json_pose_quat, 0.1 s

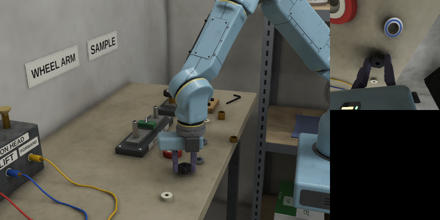R 424 323 871, 0 0 -100, -93 -37 0, 30. Camera 190 1119 1337, 33 -87 -36, -94 -34 -3
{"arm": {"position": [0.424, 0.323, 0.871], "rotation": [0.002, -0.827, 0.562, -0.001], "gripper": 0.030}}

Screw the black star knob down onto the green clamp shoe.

{"arm": {"position": [0.430, 0.317, 0.890], "rotation": [0.002, -0.833, 0.553, -0.001], "gripper": 0.001}}
